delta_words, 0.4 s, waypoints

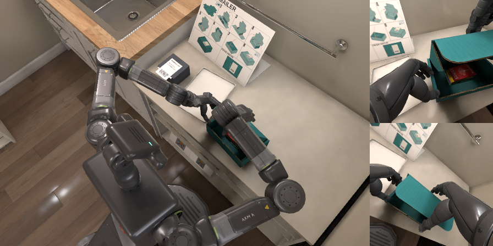R 109 1004 497, -10 99 -9, 73 13 67, 96, tips 15 -12 123, 21 98 126, 4 106 125, -13 107 121, -28 104 103. L 33 1112 590, 32 85 -41, -74 -4 -67, 45, tips 16 -16 124, 20 -77 126, 4 -77 125, -13 -78 122, -27 -79 110. Base. Camera 1979, -8 89 45, 100 9 0

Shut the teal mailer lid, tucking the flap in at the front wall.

R left 14 down 31 near 12 tipaway 6 tipright 6t500500500i500496501m500500500r500500500l500500500 L left 1 down 8 tipleft 1 close 1t496498499i500497500r500500500l500500500 B500500500
